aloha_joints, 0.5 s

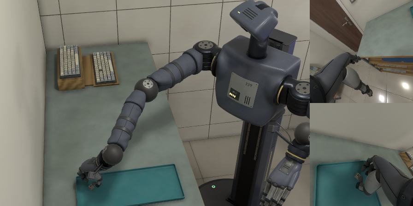R joints 86 10 -111 35 70 -85 109, 715 -254 25, 0 0 -100, 21 -98 0, 6, tips 17 32 106, 18 63 107, 6 43 73, -10 40 65, -22 39 59. L joints 80 84 -60 125 76 -79 41, 460 351 223, 0 0 -100, -100 0 0, 96, tips 15 12 123, 21 -106 124, 4 -106 125, -13 -107 122, -28 -104 102. Torso joints 684. Base. Camera 1396 694 1284, -59 -54 -61, -68 74 1
[1.391, 1.461, -1.046, 2.181, 1.331, -1.377, 0.721, 1.00, 0.015, 0.012, 0.123, 0.021, -0.106, 0.124, 0.004, -0.106, 0.125, -0.013, -0.107, 0.122, -0.028, -0.104, 0.102, 1.507, 0.167, -1.935, 0.616, 1.216, -1.486, 1.900, 0.07, 0.017, 0.032, 0.106, 0.018, 0.063, 0.107, 0.006, 0.043, 0.073, -0.010, 0.040, 0.065, -0.022, 0.039, 0.059, 0.684, 0.000, 0.000, 0.000]

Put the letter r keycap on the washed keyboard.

[1.391, 1.461, -1.046, 2.181, 1.331, -1.377, 0.721, 1.00, 0.015, 0.012, 0.123, 0.021, -0.106, 0.124, 0.004, -0.106, 0.125, -0.013, -0.107, 0.122, -0.028, -0.104, 0.102, 1.472, 0.156, -1.937, 0.593, 1.196, -1.459, 1.912, 0.09, 0.018, 0.030, 0.107, 0.018, 0.064, 0.108, 0.006, 0.044, 0.074, -0.010, 0.040, 0.066, -0.021, 0.039, 0.060, 0.684, 0.000, 0.000, 0.000]
